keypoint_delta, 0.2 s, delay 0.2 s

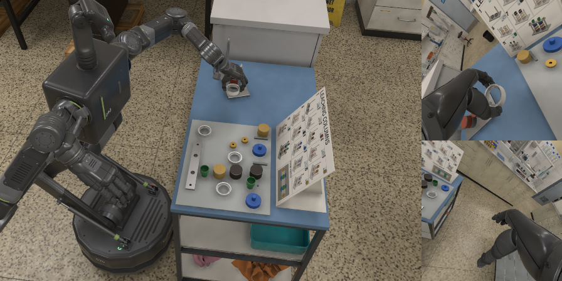R -238 857 562, 0 100 0, 95 0 -32, 96, tips 15 -12 123, 21 106 124, 4 106 125, -13 107 122, -28 104 102. L 136 1124 1267, 0 99 12, -100 0 -7, 52, tips 15 -13 124, 24 -80 125, 6 -80 125, -10 -43 56, -22 -42 51. Base. Camera 1283, 3 76 65, 100 -3 0

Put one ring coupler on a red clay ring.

R500500500 L505446587511501496481501503t501485498i499508499m500507498r500500500l500500500 B500500500
